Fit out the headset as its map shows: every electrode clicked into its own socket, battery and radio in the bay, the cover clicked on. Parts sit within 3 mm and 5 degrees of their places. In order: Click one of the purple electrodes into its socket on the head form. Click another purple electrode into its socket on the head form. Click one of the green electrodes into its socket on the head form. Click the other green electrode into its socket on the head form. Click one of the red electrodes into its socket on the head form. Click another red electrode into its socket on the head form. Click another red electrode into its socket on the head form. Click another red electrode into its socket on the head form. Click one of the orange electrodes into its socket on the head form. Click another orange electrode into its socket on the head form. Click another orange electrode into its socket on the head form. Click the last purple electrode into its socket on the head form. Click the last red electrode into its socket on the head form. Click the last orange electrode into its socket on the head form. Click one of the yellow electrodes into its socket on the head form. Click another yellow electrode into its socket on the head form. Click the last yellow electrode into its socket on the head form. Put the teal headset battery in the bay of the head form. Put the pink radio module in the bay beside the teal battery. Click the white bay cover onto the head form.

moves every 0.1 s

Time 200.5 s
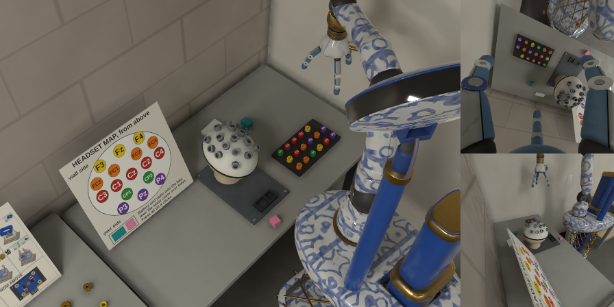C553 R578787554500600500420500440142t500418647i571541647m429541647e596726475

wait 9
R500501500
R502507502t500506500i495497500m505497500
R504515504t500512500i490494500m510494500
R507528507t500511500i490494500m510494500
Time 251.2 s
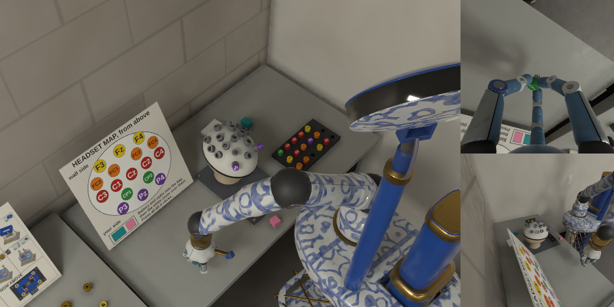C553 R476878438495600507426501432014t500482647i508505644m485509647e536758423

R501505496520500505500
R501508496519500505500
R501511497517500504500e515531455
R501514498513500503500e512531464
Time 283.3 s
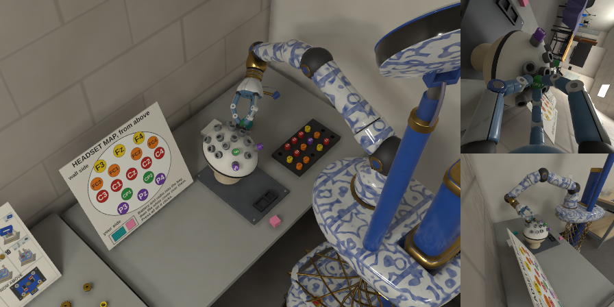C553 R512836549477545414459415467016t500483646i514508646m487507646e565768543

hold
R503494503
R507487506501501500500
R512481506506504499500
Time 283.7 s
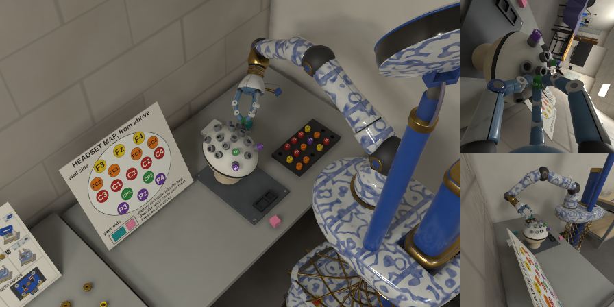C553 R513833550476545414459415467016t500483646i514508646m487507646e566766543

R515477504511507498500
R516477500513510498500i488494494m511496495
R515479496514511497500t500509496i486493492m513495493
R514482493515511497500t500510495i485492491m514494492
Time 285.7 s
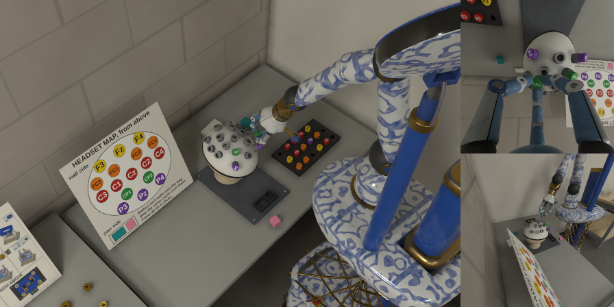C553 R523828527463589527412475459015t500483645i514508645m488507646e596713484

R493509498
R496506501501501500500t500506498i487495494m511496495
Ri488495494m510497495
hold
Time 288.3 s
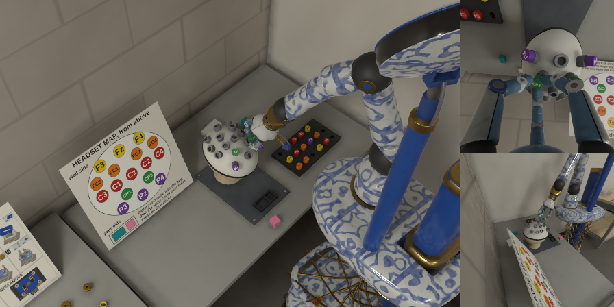C553 R519834528467588534409481463016t500483646i514508645m488507646e583717479

R497504501
R497504501
R498504501
R497504501
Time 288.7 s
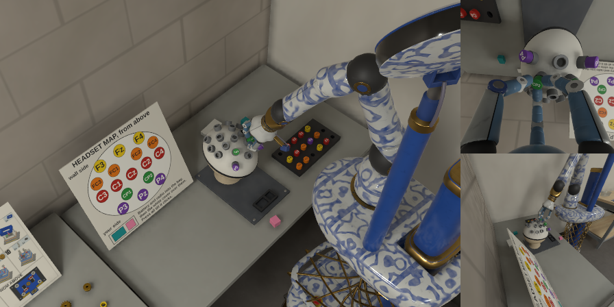C553 R518836529467588534409481463016t500483646i514508645m488507646e581717479

R496506501t501507497i486494492m512496494
R495507501t501509496i485493492m514495493
R494508502t501510495i485493492m516495493
R499501501t500512494i487493494m515492492
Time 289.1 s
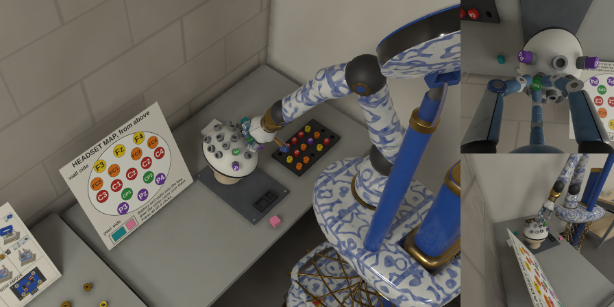C553 R517836528467588534409481463015t500482646i513507644m487506645e579718479

hold
hold
hold
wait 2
R500501502
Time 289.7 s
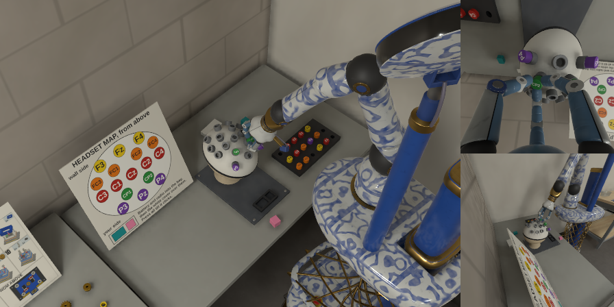C553 R517836528467588534409481462015t500483646i514508644m488506645e580718479

R501500501
hold
R500500501
Rt500509496i487492493m513493493
Rt500510495i486491492m515492491
Rt500508497i489493494m511494494
Rt500503499i496498498m504498498
R500500501500501501500t500499500i500501500m499500500
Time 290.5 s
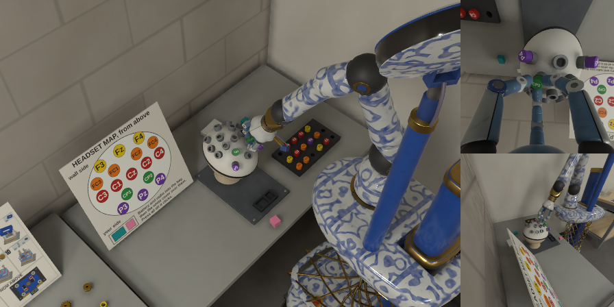C553 R517836528467588534409481462016t500483646i514508645m487507646e581717479

R500500501499502501500i501501500m499501500
R500499501t500498500i501501500m498501500
R502494499
R506489496
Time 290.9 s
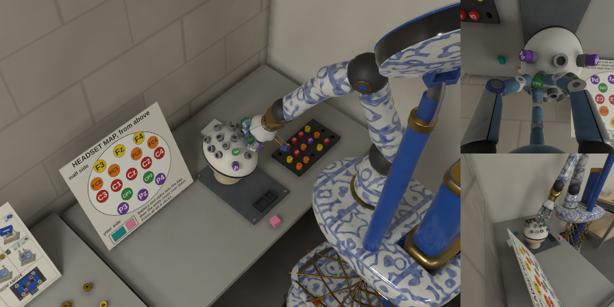C553 R518835529467588534409480464021t500481646i516510645m486508646e582717479

R512489497499499499500
R519493502498498497500t500499500i501500500m497502500
R529503511497497495500i502501501m497502501
R537514517495496494500t500499500m497502501
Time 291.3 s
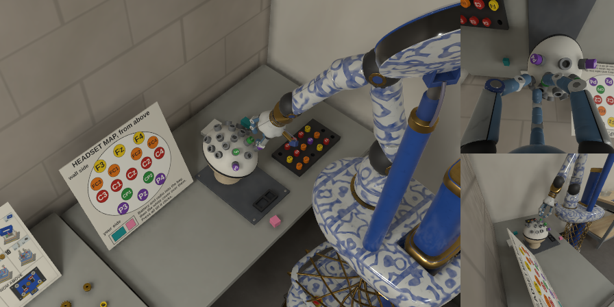C553 R526832530470590531409482462024t500480646i517510645m483509646e591714483

R540521521495496493500
R541524523495496493500t500499500
R540526524495495493500
R540527525495495493500
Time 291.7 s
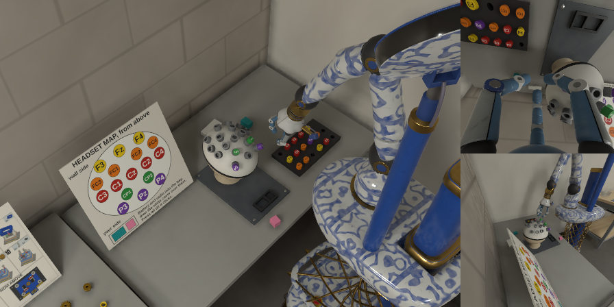C553 R542841537476594523410487458026t500479646i518511646m482510647e592716495

R540528525496496494500
R539528525496496494500
R539528526495496493500
R538528525495496493500
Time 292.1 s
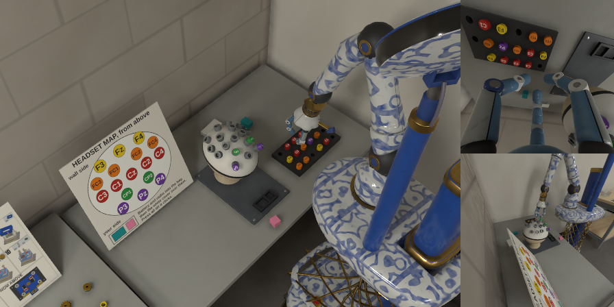C553 R561855549485598513413493452026t500478646i518511646m482510647e594721514

R538528525496496494500
R538528525496496494500
R538528525496496493500e503522532
R537527524497496493500e502522529
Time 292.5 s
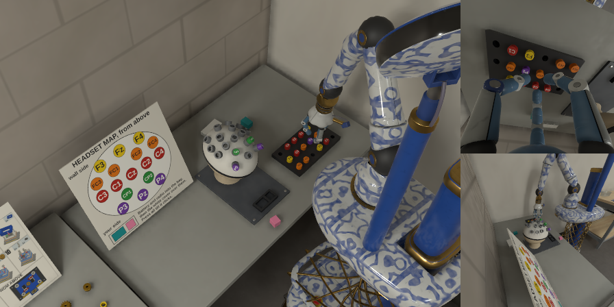C553 R578868560493600505416496446026t500478646i518511646m482510647e597731530

R533524520497496494500e503521526
R526522516497497495500e502519522
R516518510499498497500e498516515
R506512504
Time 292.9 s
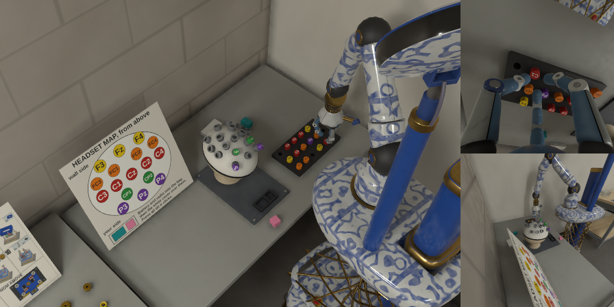C553 R590878566499600500418499442026t500478646i518511646m482510647e599739540

R501506501500500499500
hold
R500500500
hold
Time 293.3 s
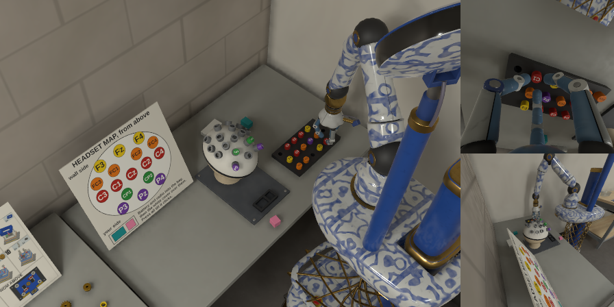C553 R590880567500600500418500442026t500478646i518511646m482510647e598741541

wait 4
R500499499
hold
hold
hold
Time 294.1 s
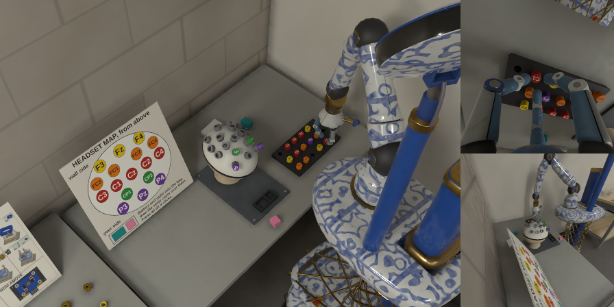C553 R590880567500600500418500442026t500478646i518511646m482510647e598740541

R500506501
R501511502501500500500
R501513502
R500512501
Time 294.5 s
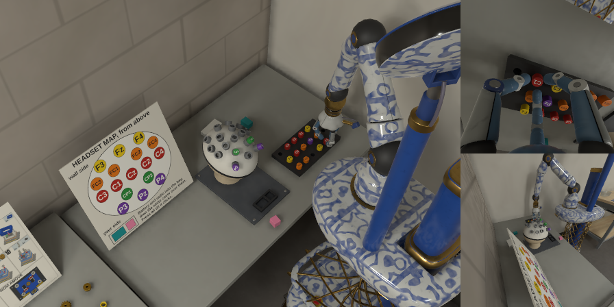C553 R590884567500600500418500442026t500478646i518511646m482510647e597744543

R500507500
hold
hold
hold
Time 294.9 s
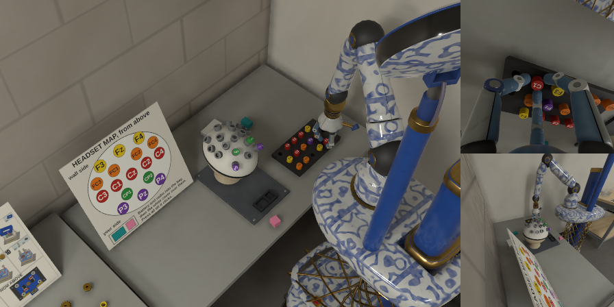C553 R590885567500600500418500442026t500478646i518511646m482510647e597745545

Rt500502500i499499500m502499500
R500500500500501500500t500504500i497498500m504498500
R500500500500502500500m504498500
Rt500504501i497498501m505497500
R500499501500501500500t500504501i497498501
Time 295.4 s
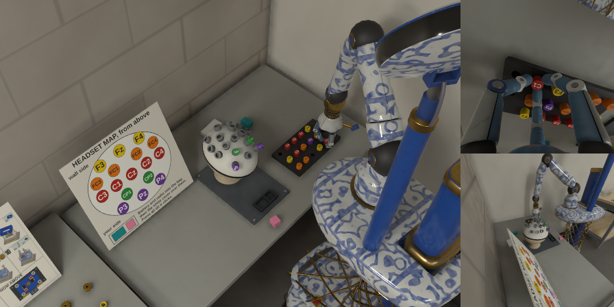C553 R590886567500600500417500444019t500482646i516509647m485509647e597745545

R500498500500502500500t500499500i498499500m501500500
R500493500t500507496i490494494m510494494
R500485500t500515492i482490488m519489488
R498474498
